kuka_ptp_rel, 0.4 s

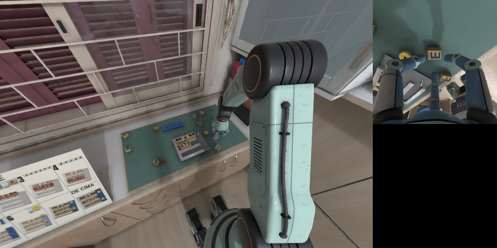R joints 23 25 111 8 35 140, 395 -180 55, 0 1 -100, -98 -18 0, 44, tips 0 -31 146, 26 15 146, -26 15 147. Torso joints 188. Base. Camera 49 179 685, 60 -26 -75, -40 -92 0

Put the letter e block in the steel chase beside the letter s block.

PTP_REL {A1 -0.14, A2 1.99, A3 0.14, A4 0.45, A5 -2.13, A6 -0.64}
GRIP(47.0)
